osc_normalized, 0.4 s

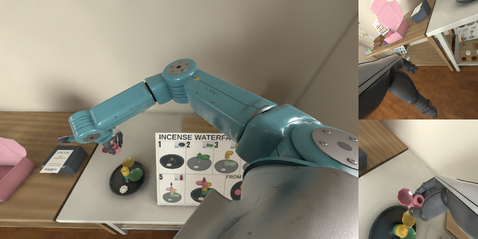R 537 -114 162, -6 11 -99, 68 -72 -12, 22, tips 15 30 124, 24 67 125, 6 67 125. L 265 312 65, -6 0 -100, -100 0 6, 96, tips 15 12 123, 21 -106 124, 4 -106 125. Base. Head -45 42. Camera 117 -59 620, 52 -53 -67, -71 -70 0

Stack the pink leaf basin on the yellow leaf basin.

[-0.282, 0.091, -0.186, 0.001, -0.004, -0.189, 0.84, -0.006, 0.007, -0.006, 0.000, 0.000, 0.000, 0.000, 0.000, 0.000, 0.000, 0.000, 0.000, 0.000, 0.000, 0.000, -1.00, 0.000, 0.000, 0.000, 0.000, 0.000, 0.000, 0.000, 0.000, 0.000, 0.000, 0.000, 0.000, 0.000, 0.000]
